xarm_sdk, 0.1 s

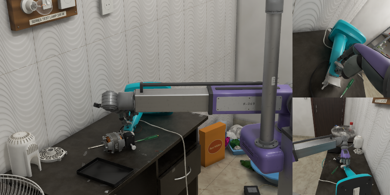R 346 656 74, 23 -15 -96, 75 -60 28, 19, tips 15 30 122, 24 65 123, 6 64 123, -9 31 79, -18 32 70. Camera -1461 875 898, 92 -16 -37, -19 -98 -5
arm.set_servo_cartesian([346.5, 656.5, 73.9, 164.0, -1.7, 52.0])
arm.set_gripper_position(175)
arm.move_thumb(14.8, 30.4, 122.0)
arm.move_index(23.8, 64.7, 123.1)
arm.move_middle(6.4, 64.5, 123.1)
arm.move_ring(-9.0, 31.2, 78.5)
arm.move_little(-18.5, 32.4, 70.2)

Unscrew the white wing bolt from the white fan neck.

arm.set_servo_cartesian([347.7, 655.6, 70.8, 164.0, -1.7, 51.7])
arm.set_gripper_position(96)
arm.move_thumb(14.8, 33.9, 122.0)
arm.move_index(23.8, 60.3, 122.1)
arm.move_middle(6.4, 58.5, 123.1)
arm.move_ring(-9.1, 31.2, 77.5)
arm.move_little(-18.2, 32.9, 70.6)
